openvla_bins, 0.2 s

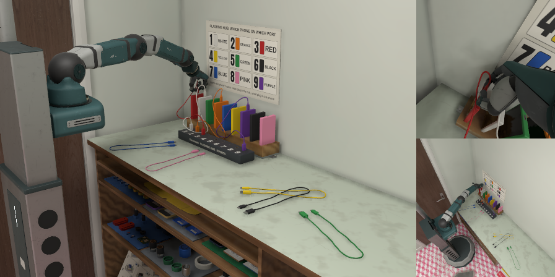R -49 -218 2410, -15 80 58, 80 -25 55, 2, tips 19 34 106, 19 58 107, 6 46 63. Base. Camera 732, -1 -95 -32

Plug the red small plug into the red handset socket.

128 128 130 128 128 128 1 128 128 128 128 128 128 128 128 128 128 128 128
